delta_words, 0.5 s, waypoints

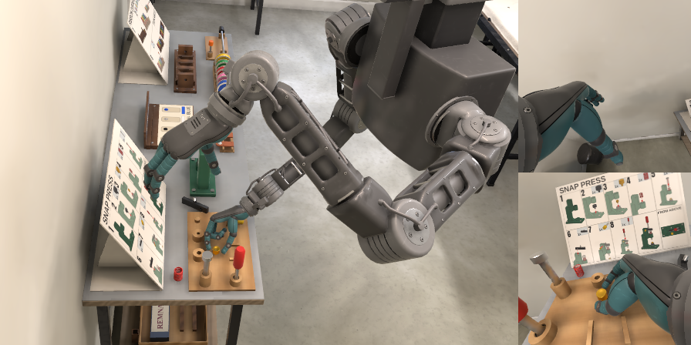R 30 1287 1136, -16 70 -69, -98 -2 20, 16, tips 15 25 125, 16 69 126, 6 43 74, -10 40 66. L -49 677 754, 0 100 0, 90 0 43, 96, tips 15 12 123, 21 -106 124, 4 -106 125, -13 -107 122. Base. Camera 1319, 8 65 75, 99 -12 0

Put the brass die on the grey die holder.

R left 1 down 2 near 2 tipaway 0 close 16t500509500i500488500m500500500r500500500 L right 0 B500500500
